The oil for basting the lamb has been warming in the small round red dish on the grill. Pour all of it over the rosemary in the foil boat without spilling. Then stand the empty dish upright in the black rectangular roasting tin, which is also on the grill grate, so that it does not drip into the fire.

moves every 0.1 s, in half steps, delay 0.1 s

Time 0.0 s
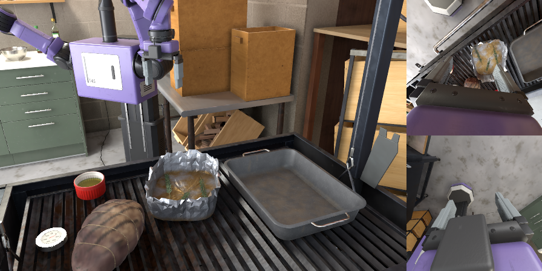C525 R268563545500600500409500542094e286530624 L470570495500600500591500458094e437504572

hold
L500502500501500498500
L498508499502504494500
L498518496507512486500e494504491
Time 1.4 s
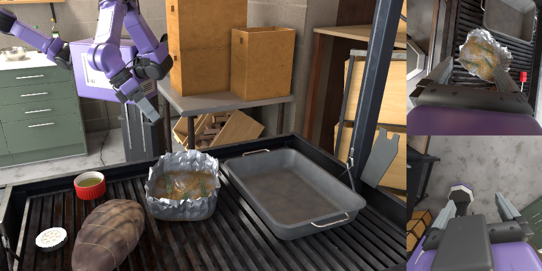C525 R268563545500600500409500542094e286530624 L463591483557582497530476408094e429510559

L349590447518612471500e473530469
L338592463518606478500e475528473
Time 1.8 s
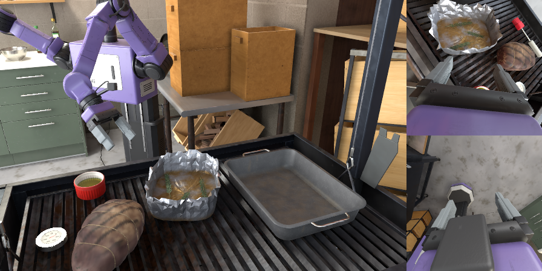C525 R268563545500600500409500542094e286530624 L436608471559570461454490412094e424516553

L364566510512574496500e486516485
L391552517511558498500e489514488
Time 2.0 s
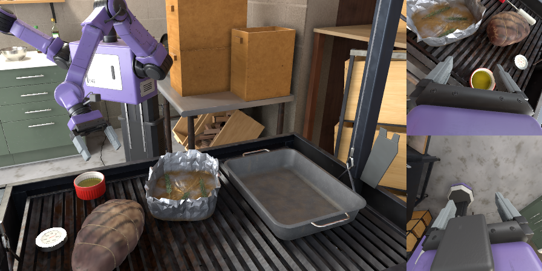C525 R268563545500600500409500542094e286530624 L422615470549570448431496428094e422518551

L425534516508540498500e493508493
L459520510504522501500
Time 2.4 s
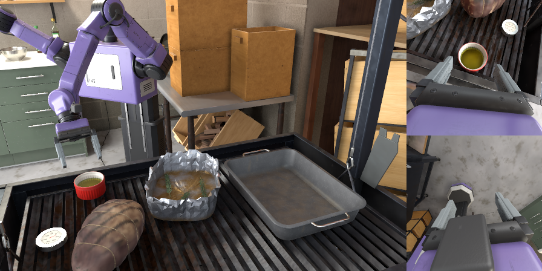C525 R268563545500600500409500542094e286530624 L406623472534573441413501450094e420520550

hold
hold
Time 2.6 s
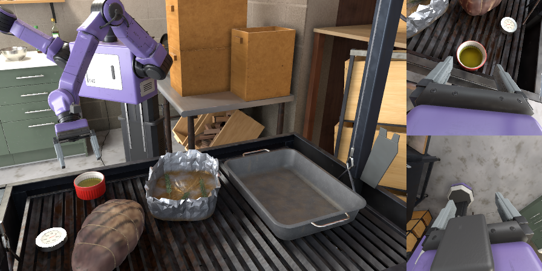C525 R268563545500600500409500542094e286530624 L406623472533573440413500451094e420520550

hold
hold
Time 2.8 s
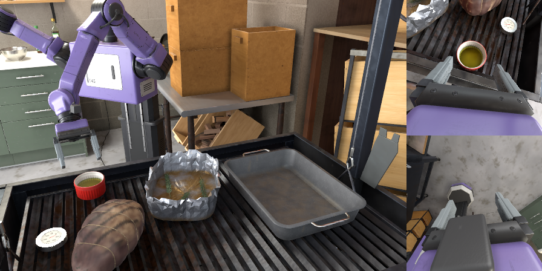C525 R268563545500600500409500542094e286530624 L406623472533573440413500451094e420520550

hold
hold
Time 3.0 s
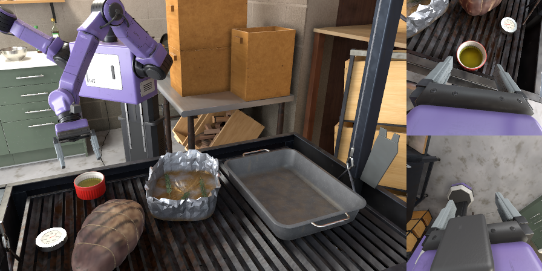C525 R268563545500600500409500542094e286530624 L406623472533573440413500451094e420520550

L508508496e506504492
L514518490e509508480
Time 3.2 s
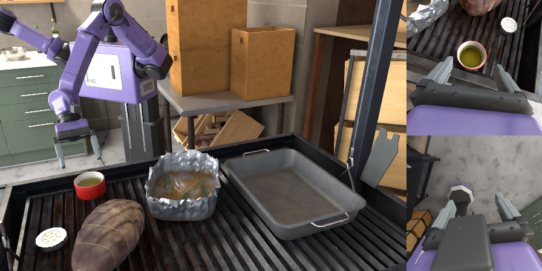C525 R268563545500600500409500542094e286530624 L406623472533573441413500451094e420520550

L524532480e515516464
L528540471e508524460
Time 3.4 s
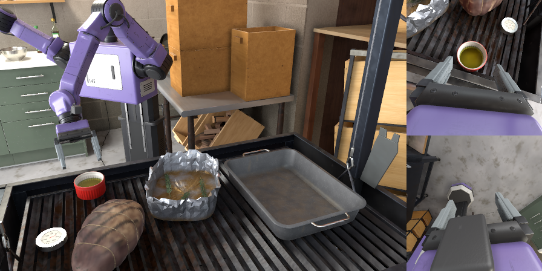C525 R268563546500600500409500542094e286530624 L407624472533573440413500451094e421520548

L528548463
L526550459
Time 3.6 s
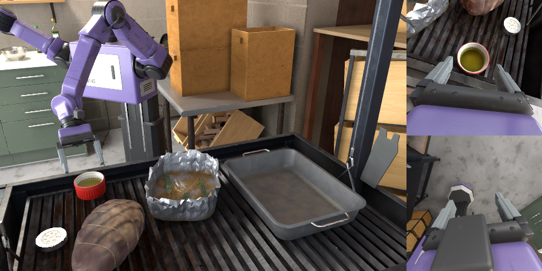C525 R268563545500600500409500542094e286530624 L409628469533573441413500451094e422522545

L521544463
L517538468
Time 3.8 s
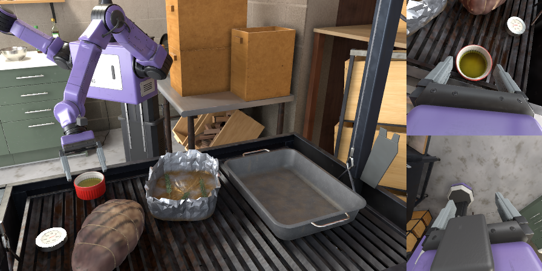C525 R268563545500600500409500542094e286530624 L411632466533573441413500451094e422525541

L513528477
L510520482
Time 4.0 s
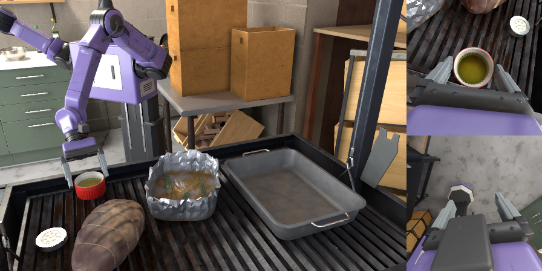C525 R268563545500600500409500542094e286530624 L413636463534573441413500451094e421528539

L507512490
L505506493
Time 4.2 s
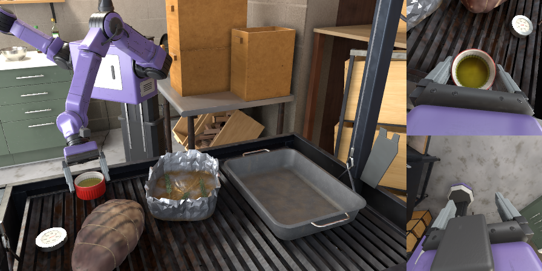C525 R268563545500600500409500542094e286530624 L414638461534573441413500451094e421530537

hold
hold
